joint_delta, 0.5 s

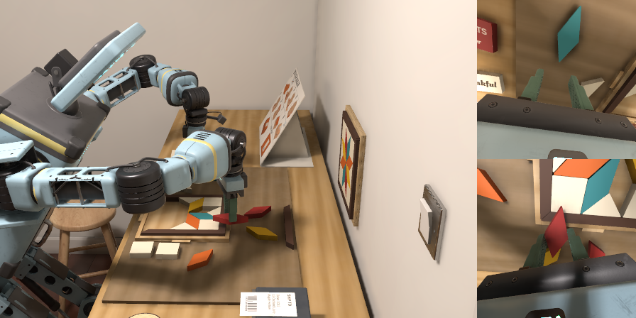R joints 130 23 -93 81 97 -91 -138, 584 -112 894, 0 0 -100, -26 96 0, 38. L joints 149 53 -113 114 -76 83 54, 473 264 901, -1 0 -100, -4 -100 0, 45. Torso joints 321. Base. Camera 594 -1408 1600, 1 92 -39, 100 -1 -1

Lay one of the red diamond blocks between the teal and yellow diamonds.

R492412514582499508428492 B500500500
